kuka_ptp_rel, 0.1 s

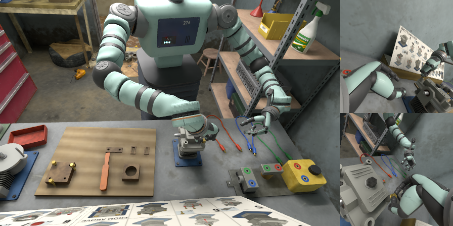R joints 77 36 -59 68 127 -81 -28, 561 -41 159, 0 0 -100, -2 100 0, 2, tips 15 28 91, 15 48 92, 5 36 57. L joints 33 43 -24 85 130 -50 24, 542 136 156, -20 -95 -26, -98 21 0, 12, tips 13 -22 104, 13 -56 105, 5 -37 62. Torso joints 259. Base. Camera 871 -292 678, -65 24 -72, 29 96 6

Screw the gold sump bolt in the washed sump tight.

R: PTP_REL {A1 -0.12, A2 0.61, A3 -0.33, A4 1.26, A5 -1.49, A6 1.72, A7 2.15}
R: GRIP(0.0)
L: GRIP(11.9)
